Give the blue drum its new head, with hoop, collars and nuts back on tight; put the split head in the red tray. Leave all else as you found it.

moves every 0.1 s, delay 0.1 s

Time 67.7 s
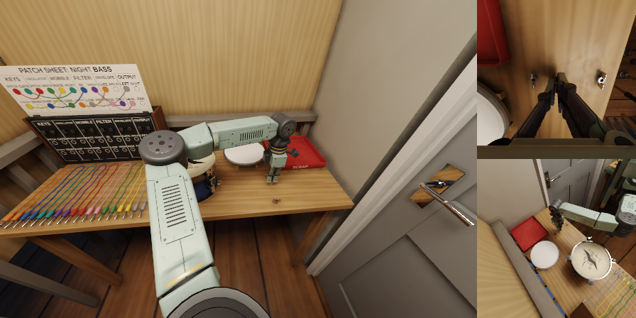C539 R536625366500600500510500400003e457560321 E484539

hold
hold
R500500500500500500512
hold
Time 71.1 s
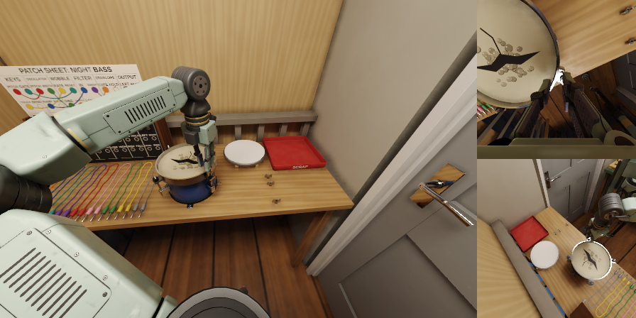C539 R471588349501600499593499464020e422542275 E484539

R493508482501503501500
R490503466501505501500
R505500468500507500500
R527500484500507500500
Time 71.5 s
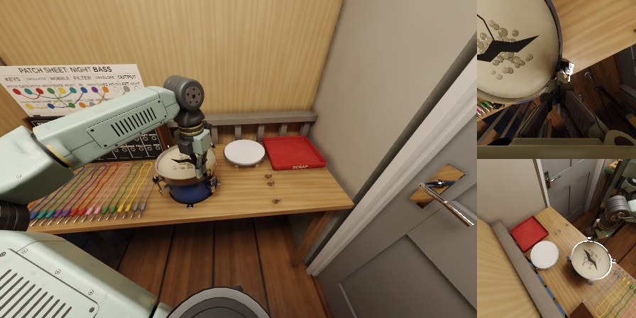C539 R471590339500600501590501457000e418544267 E484539

R538500506499508500500
R535500521499508500500
R520499533500507499500
R504500538500507499500
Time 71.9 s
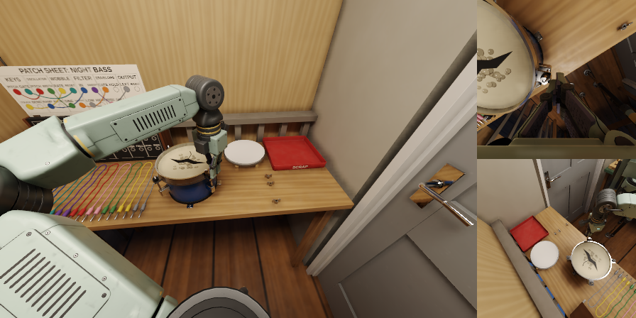C539 R482590346500600500586500449000e423542279 E484539

R487500532500507500500
R477500521500507500500
R475500501501507500500
R478500484501507500500
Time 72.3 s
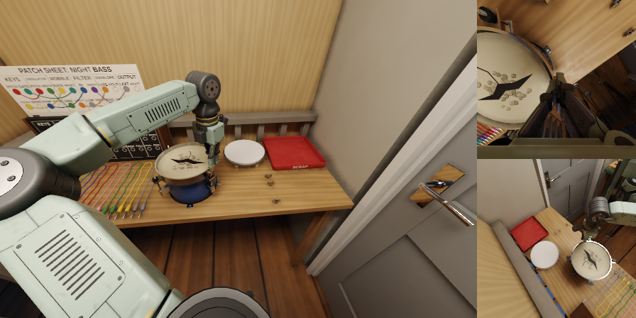C539 R474590353500600500580500440000e423545282 E484539

R476499470501507500500
R475500464500507500500
R495500467500507500500
R522500477499507501500
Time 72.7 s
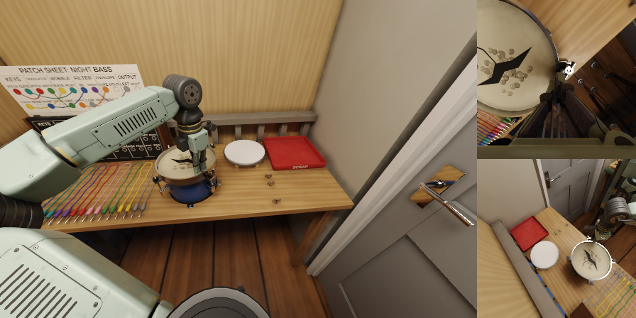C539 R468590342500600501574500433000e417547269 E484539

R538500493499508501500
R540499509499508500500
R529500526500507499500
R515500535500507499500
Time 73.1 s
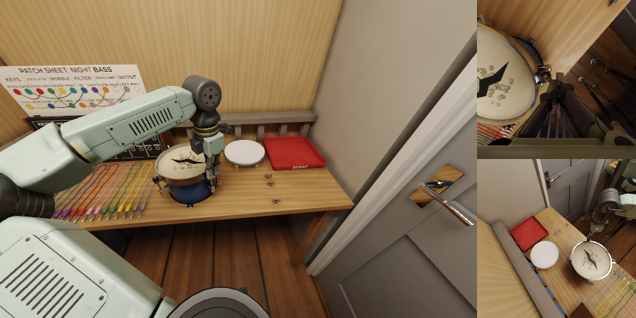C539 R482590344500600500567500426000e421545278 E484539

R498500534500507500500
R484500526500507500500
R477500509501507500500
R474500492501507500500
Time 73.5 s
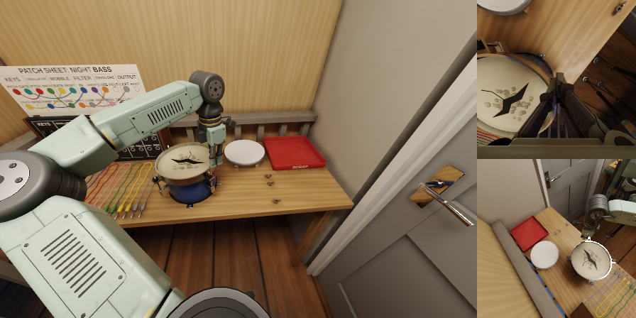C539 R476590353500600500558500419000e423547284 E484539

R469499479500507500500
R466500473500507500500
R486500470500507500500
R513500471500507500500
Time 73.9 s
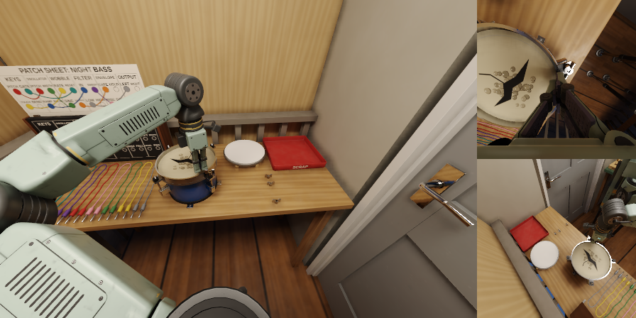C539 R467590344500600501551501414000e417550272 E484539

R534500482499508501500
R540500497499508500500
R535500516499507500500
R525500529500507499500
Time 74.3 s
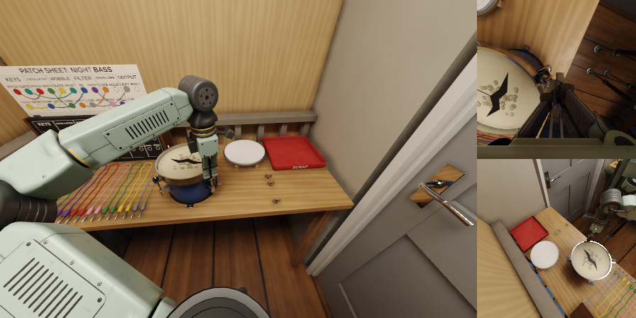C539 R481590342500600500541500409000e420548278 E484539

R509499534500507500500
R493500531500507500500
R480500515501507500500
R473500500501507499500
